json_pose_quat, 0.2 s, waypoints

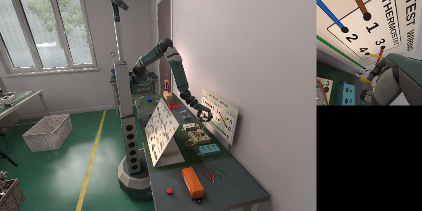R 381 -530 967, -5 -42 -90, 77 -59 24, 0, tips 18 34 106, 19 54 109, 7 45 63. Base. Camera -170 -1275 1491, 26 88 -40, 95 -30 -4
{"arm": {"position": [0.381, -0.530, 0.967], "rotation": [0.187, 0.885, 0.410, -0.114], "gripper": 0.000, "thumb": [0.018, 0.034, 0.106], "index": [0.019, 0.054, 0.109], "middle": [0.007, 0.045, 0.063]}, "base": [0.000, 0.000, 0.000]}

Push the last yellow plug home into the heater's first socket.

{"arm": {"position": [0.377, -0.584, 0.964], "rotation": [0.228, 0.838, 0.455, -0.197], "thumb": [0.018, 0.044, 0.101], "index": [0.022, 0.042, 0.101], "middle": [0.006, 0.045, 0.062]}}
